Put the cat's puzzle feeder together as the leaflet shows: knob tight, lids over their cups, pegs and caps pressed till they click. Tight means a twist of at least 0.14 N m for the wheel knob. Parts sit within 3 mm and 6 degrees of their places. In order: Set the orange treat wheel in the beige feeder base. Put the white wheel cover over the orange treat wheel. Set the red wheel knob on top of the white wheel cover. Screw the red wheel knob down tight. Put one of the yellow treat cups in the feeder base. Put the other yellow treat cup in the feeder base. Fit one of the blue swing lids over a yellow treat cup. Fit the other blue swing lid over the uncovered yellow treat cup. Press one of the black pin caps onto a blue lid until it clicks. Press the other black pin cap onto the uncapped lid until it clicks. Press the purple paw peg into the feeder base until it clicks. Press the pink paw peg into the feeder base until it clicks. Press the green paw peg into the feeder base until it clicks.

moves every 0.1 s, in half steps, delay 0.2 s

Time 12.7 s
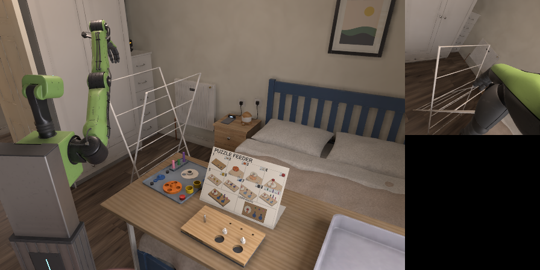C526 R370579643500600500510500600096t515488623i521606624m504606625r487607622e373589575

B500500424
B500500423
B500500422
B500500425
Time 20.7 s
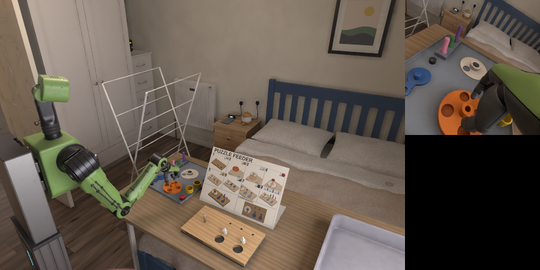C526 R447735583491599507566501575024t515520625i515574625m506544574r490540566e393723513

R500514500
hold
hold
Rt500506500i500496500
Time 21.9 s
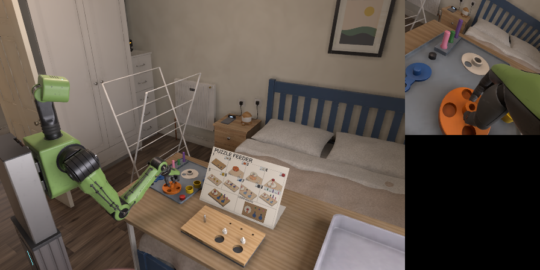C526 R447740583491599508567500574009t515531624i515565625m506544571r490540563e392724511

Rt502516495i503484495m500500497r500500497
Rt501509498i502491498m500500497
R500500500m500500497r500501497
R500490500m500500497
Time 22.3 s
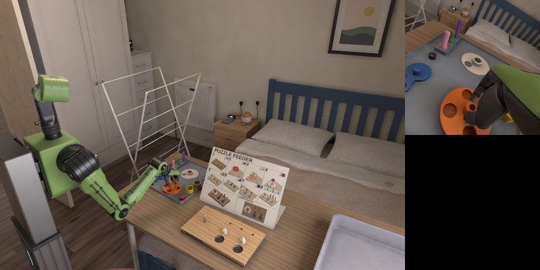C526 R447740583491599508567500574009t515531624i515565625m506544568r490540559e392724511

R502476499m500500497r500501498
R508454493499500498500
R515438482496498495500
R528434465490498491500t502513496i501487496m500501499r500502499
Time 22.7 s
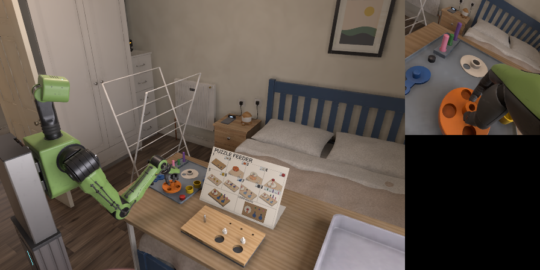C526 R447736583491599508567500574010t515530624i516565625m506544564r490541557e393723512

R538442451488500489500t502515495i502485495
R536460453494514496500t502518494i502483494
R531478461503526503500t502520493i503480493
R530488464506532504500t503522492i503478492
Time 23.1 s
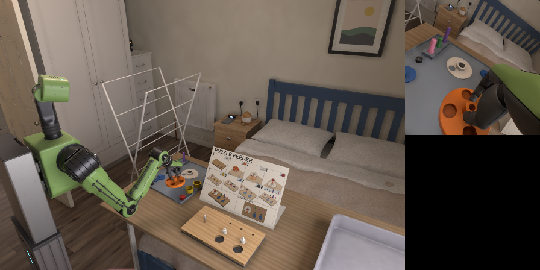C526 R454722574498600502568500574009t515531624i516565625m506545563r490543556e401721512

R529492462506532504500t503523491
R532492459506534504500i504477492
R534492458505534502500
R537494455505534502500
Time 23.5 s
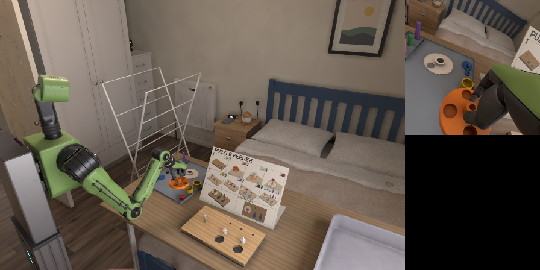C526 R460719567495600507583500555009t515531624i515565625m506545562r490543556e408721507

R538496451503534501500
R539498448503534501500
R541498447500534500500
R544500444500532500500
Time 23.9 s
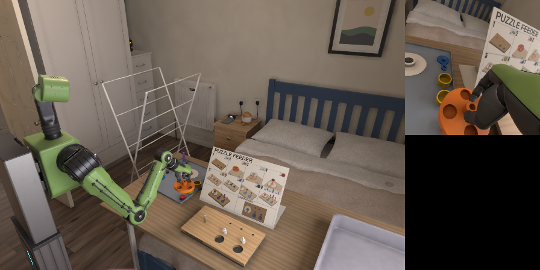C526 R468717557496599512595500532008t515532623i517565625m506545562r490543556e415720498

R542502445499532498500
R533502454502530499500
R523504469503524501500
R516508479498512501500
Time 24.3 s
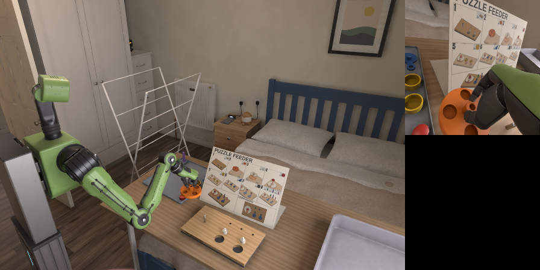C526 R478717545499599514600500507008t515532623i517565625m506545562r490543556e422718489

R514510485496502499500
R507508491496500499500
Rt504521492i503476490
hold
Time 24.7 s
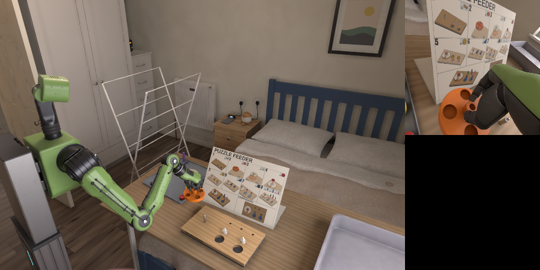C526 R481718541500599512600500499008t515532623i517565625m506545562r490543556e424716485

hold
hold
B500500499
B500500489
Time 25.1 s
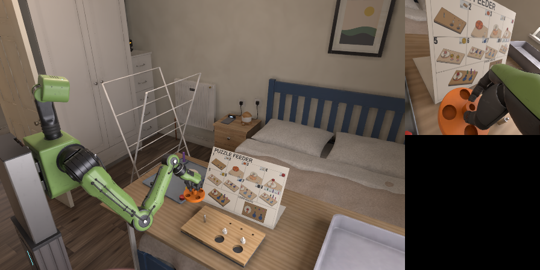C526 R481719540500599512600500499008t515531623i518564625m506545562r490543556e424716484

B500500472
B500500458
R499500498 B500500455
Rt505523492i501478491 B500500465
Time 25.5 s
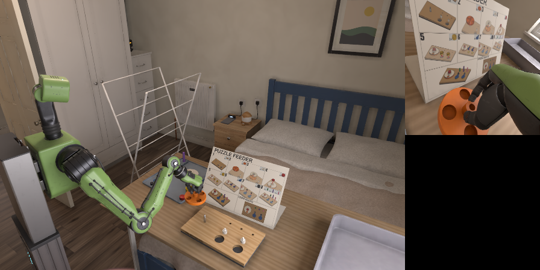C526 R483719532500599512600500494008t515531623i518564625m506545562r490543556e424716481

B500500483
R500502506
hold
hold
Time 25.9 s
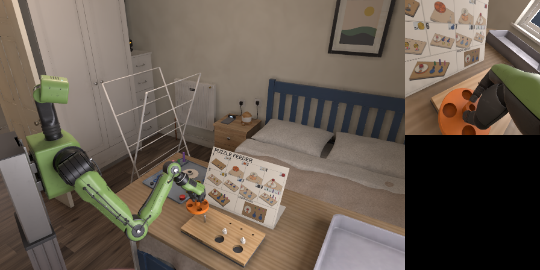C526 R486718519501599512599500485009t517531624i515564625m506545562r490543556e422716472

hold
R504500494498502501500
R509498488496504499500t501523492i504478492
R515498478499512498500
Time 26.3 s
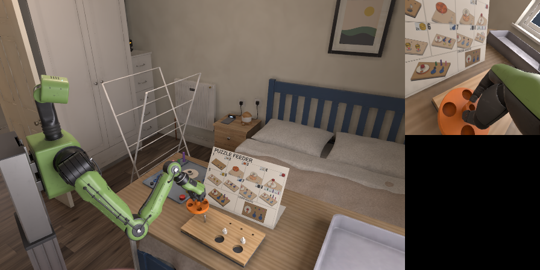C526 R486718519501599512599500485009t518531624i515564625m506545562r490543556e422716472

R521502469502522499500
R523506464502526499500
R522508467502524499500
R515516476
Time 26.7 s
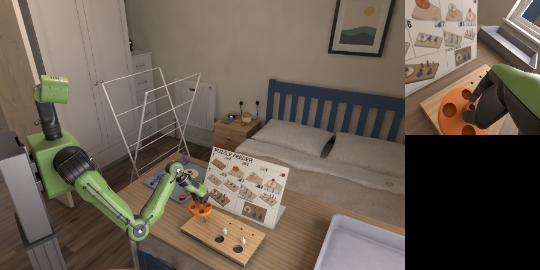C526 R490718514503599512596500474009t517531624i516564625m506545562r490543556e424714469

R507520489
R503514497
hold
Rt501522491
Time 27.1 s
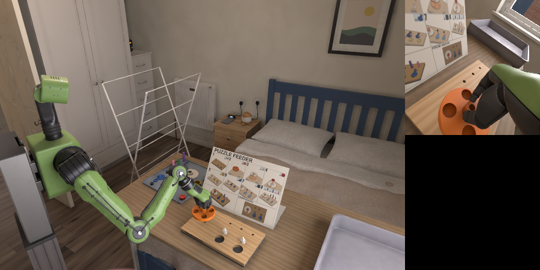C526 R493721510504599512594500466009t517531624i516564625m506545562r490543556e425713465

R498502501
hold
R501502502498496501500
R505504502496494499500
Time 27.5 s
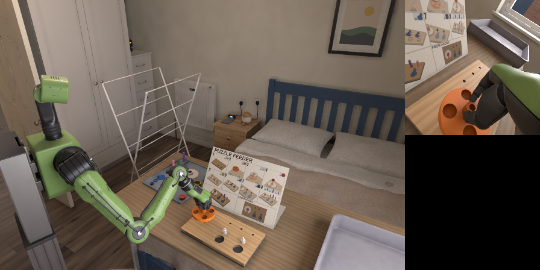C526 R493721509504599512594500466008t516531624i516564625m506545562r490543556e425713465

R506510504496492499500
R506516504494490500500
R503528503496492501500
R501536502500494500500
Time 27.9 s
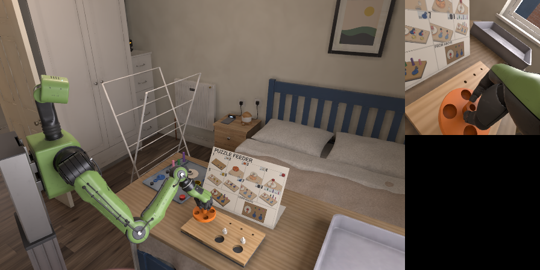C526 R494723510504600509596499471008t515531623i516564625m506545562r490543556e425713465

R499538503
R499538503500496500500
R499534503500496500500
R499528503
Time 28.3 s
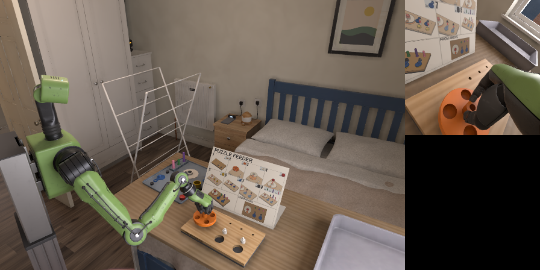C526 R494730510503600508597499475008t515531623i516564625m506545562r490543556e422715464

R499518503500498500500
hold
hold
Rt501511497i502488496
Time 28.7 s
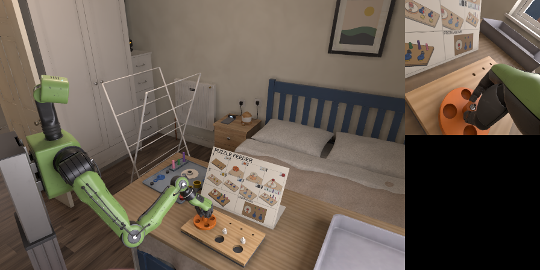C526 R494734510503600508597499477008t515531623i516564625m506545562r490543556e420716463

Rt500499500i500499500
Rt500499500i500501500
Rt500498500i500503500
Rt500497500i500503500
Rt500494500i500505500m500499503r500499502
Rt500494500m500499506r500499505
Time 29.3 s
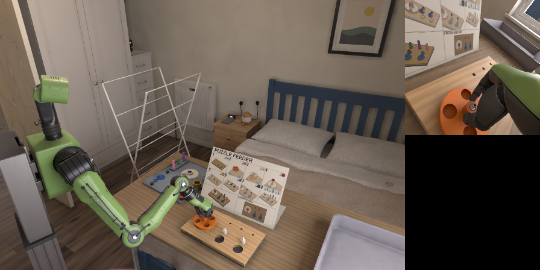C526 R494734510503600508597499477013t515528624i516567625m506545562r490543556e420717463

Rr500499505
R499496503i499501500m500500506r500499505
R501484502500502500500t500499501m500500506r500499505
R497476510502500499500t500491501i499509501r500499504
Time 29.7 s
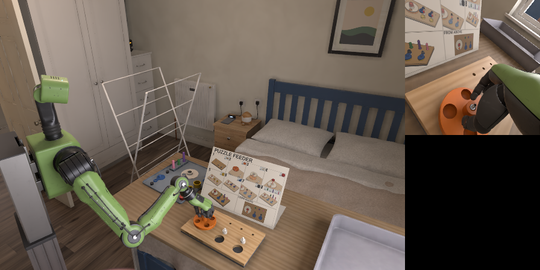C526 R494734510503600508597499477020t515522624i516571625m506544568r490542560e420717463

R490476525504496499500i500508500r500499503
R479484548506486500500i500506500m500500501
R470496572506476500500m500500501
R468504588508468499500
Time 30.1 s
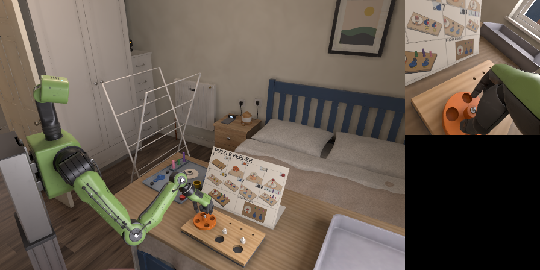C526 R493729513503599510598499479031t515515625i515579625m506544573r490541565e421716465

R467506592508466499500
R468508594506466500500
R468508596506466500500
R469506598504466501500
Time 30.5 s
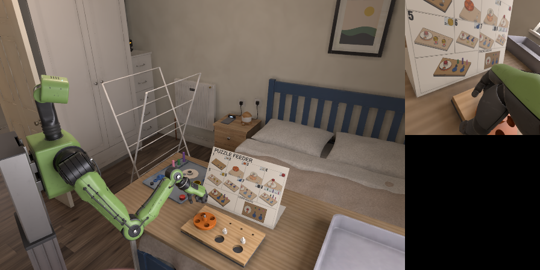C526 R485729532500599516600499503033t515513625i515580625m506544574r490540566e416720476

R471506597503466501500
R476506600503466501500
R478508599503468501500
R479508601505474502500
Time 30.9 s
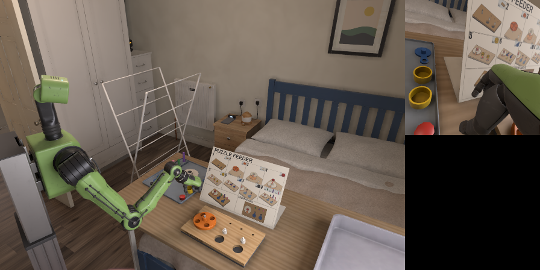C526 R479730553495598517596500529033t515513625i515580625m506544574r490540566e411721492

R480506600510482503500
R482506600512486504500
R485506601510488505500
R489506601508488506500
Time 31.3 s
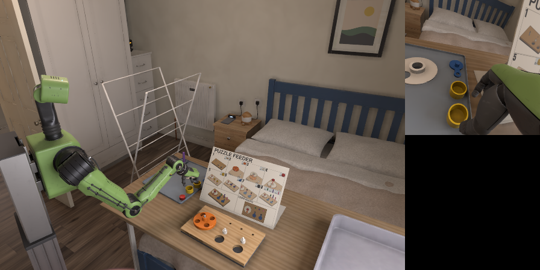C526 R474731575490597521589500546033t515513625i515580625m506544574r490540566e408717507

R491508601508490504500
R493508600508490504500
R495506599505488502500
R498506596503488501500
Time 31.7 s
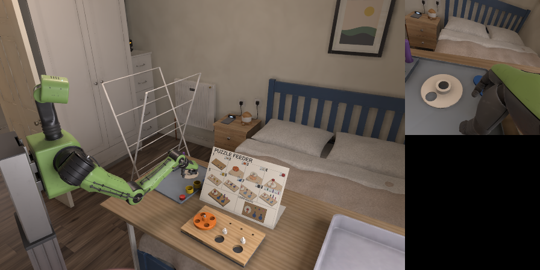C526 R471732598484595525584500554033t515513625i515580625m506544574r490540566e409709520

R499510587502490499500
R501516563502494499500
R502522529
R504520505
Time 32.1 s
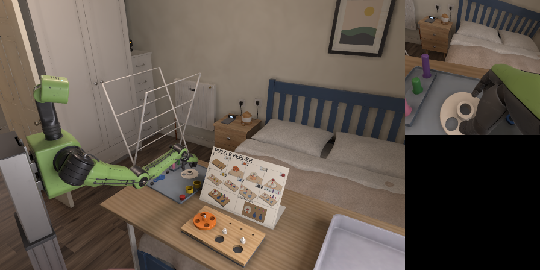C526 R470734618481595524579500561033t515513625i515580625m506544574r490540566e414695532

R504512499
hold
R502502499500500500500
hold
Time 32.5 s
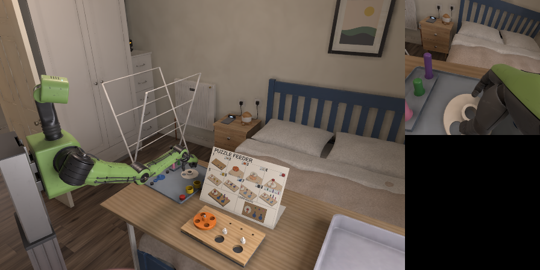C526 R470737620481595525579500561033t515513625i515580625m506544574r490540566e415691534

hold
hold
R506508498500502500500
R509516497
R509526497500502500500
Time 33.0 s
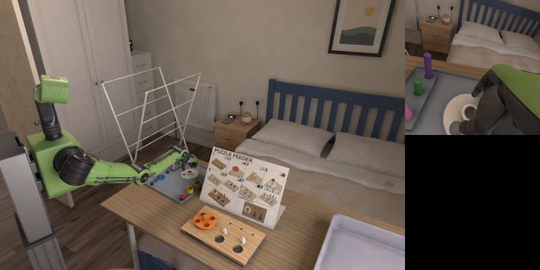C526 R470737620481595525579500561033t515513625i515580625m506544574r490540566e415691534

R508534497500502500500
R504530501500502500500
R503522501
hold
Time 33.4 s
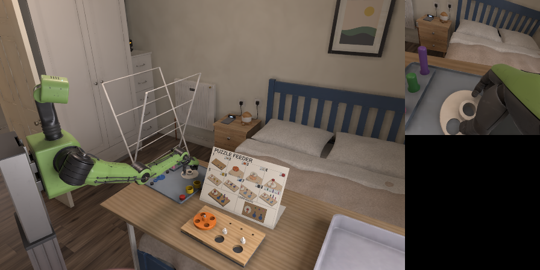C526 R472741619482595525580500559033t515513625i515580625m506544574r490540566e417690534

hold
hold
Rt500509500i500492500
Rt500503500i500498500
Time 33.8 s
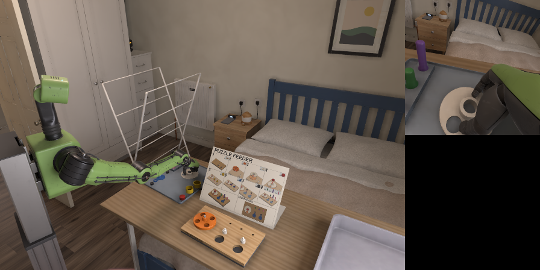C526 R472744619482595525581500559033t515513625i515580625m506544574r490540566e417690534

Rt501508499i501493499m500500499r500500499
Rt500505500i500495500m500499500r500500501
Rt500504500m500499500
Rt499500500i500499500m500500501r500500501
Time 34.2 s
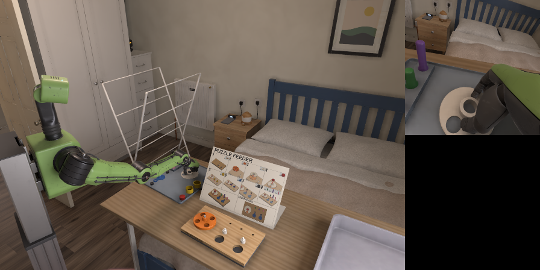C526 R472744619482595525581500559024t515520624i515574625m506544574r490540565e417690534

Rt500506499i501494499m500501499r500500498
Rt501511497i502489497m500500497r500500497
Rt501513497i501487497r500500497
Rt501514497i501486497m500500497r500500497
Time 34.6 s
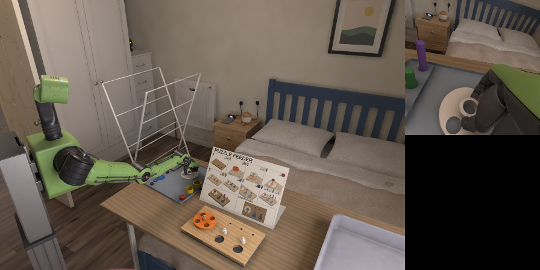C526 R472744619482595525581500559022t515521624i515572625m506544573r490540565e417690534

Rm500500497r500500497
Rm500500497r500500497
Rm500500497r500500497
hold
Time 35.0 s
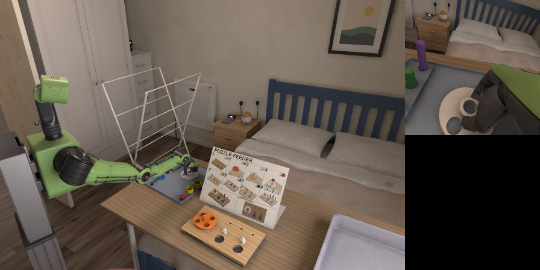C526 R472744619482595525581500559020t515522624i515571625m506543569r490540561e417690534

Rt502514497m500500497r500501497
R500490500
R501472497m500500497
R502448489500498500500t501514497m500501498r500501499
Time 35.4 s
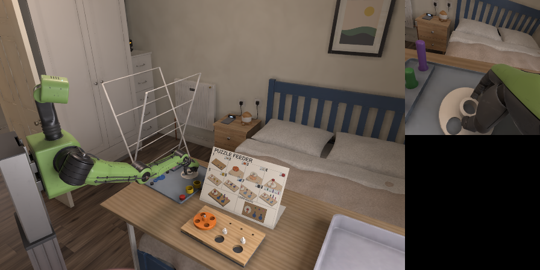C526 R472744619482595525581500559020t515522624i515571625m506543566r490541558e417690534

R502428476
R502428451500502500500
R501442425500508500500
R501464406503518503500
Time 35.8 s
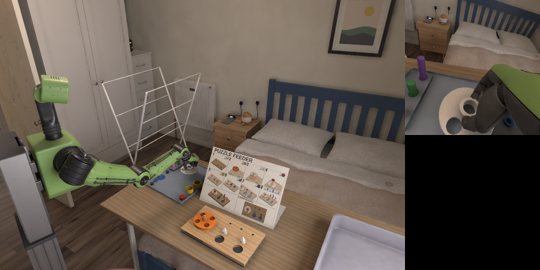C526 R472731615482595525581500559021t515522624i515571625m506544564r490542556e415694533

R501480396506526506500m500501499r500501499
R502492391504526505500
R503500389501524502500
R507504389497522499500
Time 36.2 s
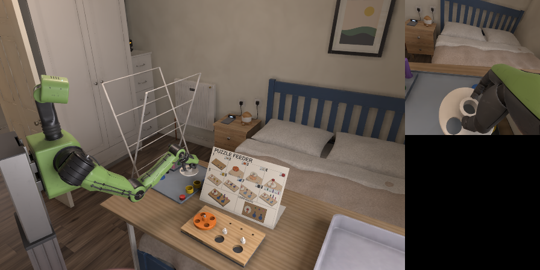C526 R473723594484594531588500547021t515522624i515571625m506545563r490543556e410707522

R512504390494522500500
R517504392494524500500
R520504395496528499500
R522504401498532501500
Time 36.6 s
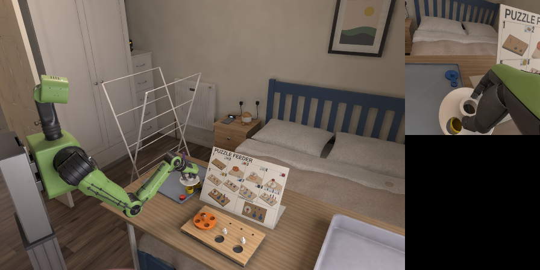C526 R475722570490595531595500531021t515522624i515571625m506545563r490543555e409716508

R522502407501534502500
R523502409503536501500
R524504411504538499500
R526504412502536499500
